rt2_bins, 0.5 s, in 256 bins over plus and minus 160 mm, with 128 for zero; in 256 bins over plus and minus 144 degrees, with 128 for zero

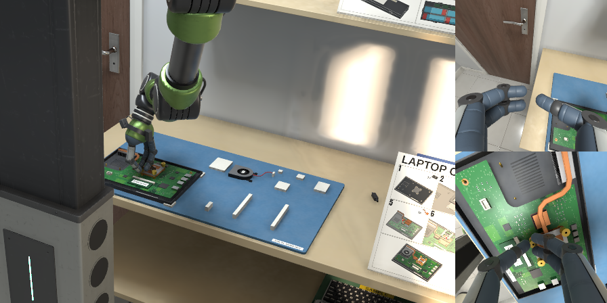R 440 112 898, 6 -3 -100, 96 -27 6, 1, tips 0 -10 146, 12 9 146, -12 8 146. L 461 371 1152, 71 15 -68, 18 -98 -2, 12, tips 0 15 129, 12 -14 130, -12 -14 131. Base. Camera -997 -737 1854, 82 33 -47, 41 -91 7

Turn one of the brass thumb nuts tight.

0 130 129 128 128 128 74 255 128 128 128 128 128 128 128 128 128 128 128 128 128 128 128 230 128 128 128 128 128 128 128 128 128 128 128 128
